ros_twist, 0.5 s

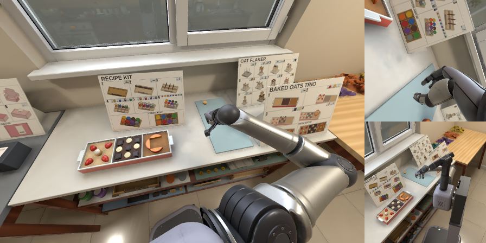R 406 -328 99, -1 -22 -98, 100 -4 0, 13, tips 13 21 104, 13 57 106, 6 37 62, -9 34 55. Base. Head -26 49. Camera 120 -36 568, 59 -28 -76, -43 -90 0

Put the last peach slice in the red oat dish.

twist: {linear: {x: -0.014, y: -0.238, z: -0.023}, angular: {x: -0.19, y: -0.02, z: 0.31}}
gripper: {position: 0.013}
thumb: {thumb_x: 0.000, thumb_y: 0.000, thumb_z: 0.000}
index: {index_x: 0.000, index_y: 0.000, index_z: 0.000}
middle: {middle_x: 0.000, middle_y: 0.000, middle_z: 0.000}
ring: {ring_x: 0.000, ring_y: 0.000, ring_z: 0.000}
cmd_vel: {linear: {x: 0.000, y: 0.000}, angular: {z: 0.000}}
head: {pan: 0.00, tilt: 0.00}
